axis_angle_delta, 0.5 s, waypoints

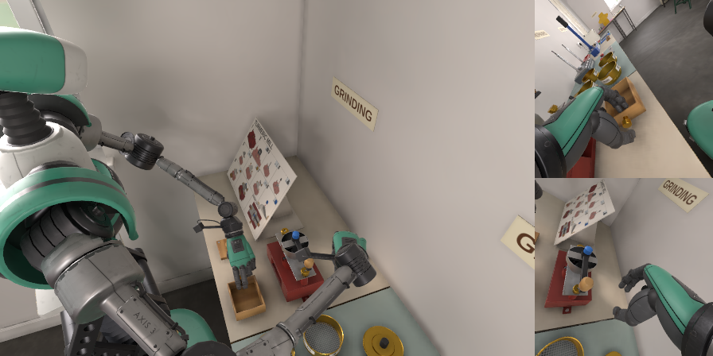R 510 -340 219, 12 12 -99, 69 70 17, 38, tips 15 20 124, 23 73 126, 6 73 125, -10 40 66, -21 39 60. L 322 -127 29, -4 -18 -98, 25 95 -18, 43, tips 15 -18 124, 24 -77 125, 7 -76 125, -10 -40 66, -21 -39 59. Base. Camera 95 -657 906, 42 65 -64, 83 -55 -2

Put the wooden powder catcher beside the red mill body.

right position: 0.0 0.0 0.0; rotation: 0.45 0.89 0.04 0.2; gripper: 3.8; thumb: 0.0 0.0 0.0; index: 0.0 0.0 0.0; middle: 0.0 0.0 0.0; ring: 0.0 0.0 0.0; little: 0.0 0.0 0.0
left position: 0.0 0.0 0.0; rotation: -0.89 0.42 0.16 0.2; gripper: 3.4; thumb: 0.0 -0.6 0.0; index: 0.0 0.6 0.1; middle: 0.0 0.6 0.0; ring: 0.0 0.0 0.0; little: 0.0 0.0 0.0
base: 0.0 0.0 -0.1
